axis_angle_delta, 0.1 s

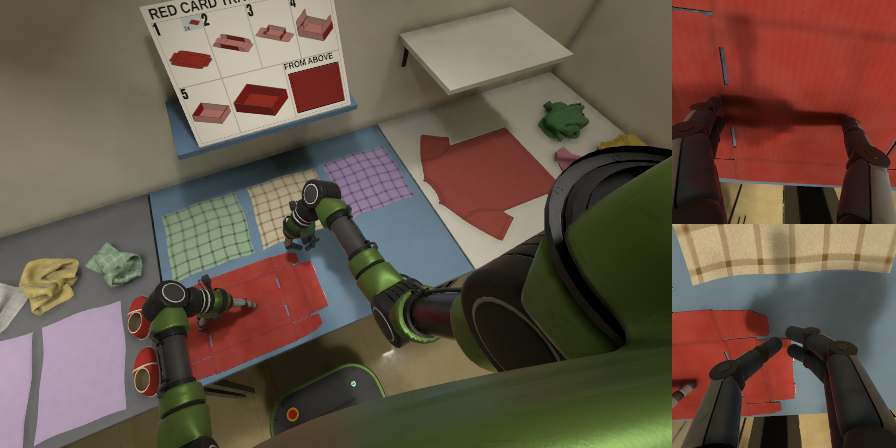R 530 -113 66, 0 0 -100, -2 -100 0, 4, tips 0 -11 146, 12 10 147, -12 10 147. L 432 157 22, 0 -1 -100, -3 -100 1, 126, tips 0 75 146, 12 -74 146, -12 -74 146. Base. Camera 95 -27 939, 46 -21 -86, -41 -91 0

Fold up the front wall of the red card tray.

right position: 0.0 0.0 0.0; gripper: 0.4; thumb: 0.0 0.0 0.0; index: 0.0 0.0 0.0; middle: 0.0 0.0 0.0
left position: 0.1 0.2 -0.3; rotation: 0.94 -0.19 0.27 0.2; thumb: 0.0 0.0 -0.1; index: 0.0 0.1 0.0; middle: 0.0 0.1 0.0
base: 0.0 0.0 0.0
